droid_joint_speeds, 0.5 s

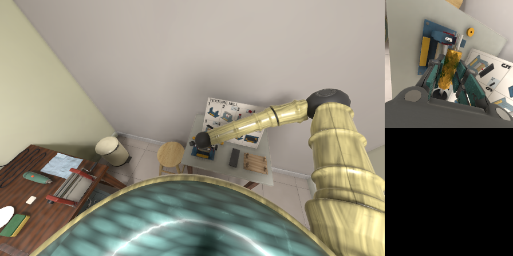R joints 91 19 56 122 46 72 29, 581 46 109, 44 -1 -90, 90 -2 44, 28. Torso joints 822. Camera 124 18 864, 60 15 -78, 24 -97 0

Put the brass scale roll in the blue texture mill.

[-0.07, -0.02, -0.05, -0.06, -0.08, -0.03, 0.02, 0.82, 0.000]
